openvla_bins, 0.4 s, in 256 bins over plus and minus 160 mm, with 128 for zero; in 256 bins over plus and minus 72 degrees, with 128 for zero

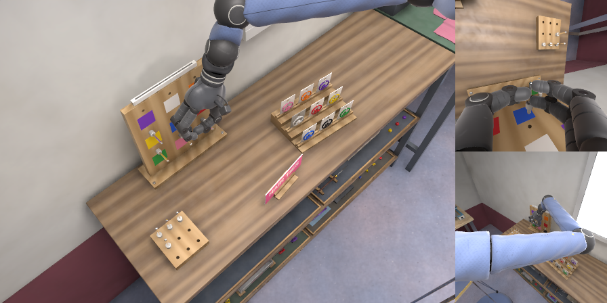R -95 -48 1068, -31 71 63, -76 21 -61, 0, tips 0 -11 159, 15 9 160, -15 8 160. Base. Camera 1069, -5 -55 -83

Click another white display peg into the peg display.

122 119 134 135 127 121 0 128 128 128 128 128 128 128 128 128 128 128 128
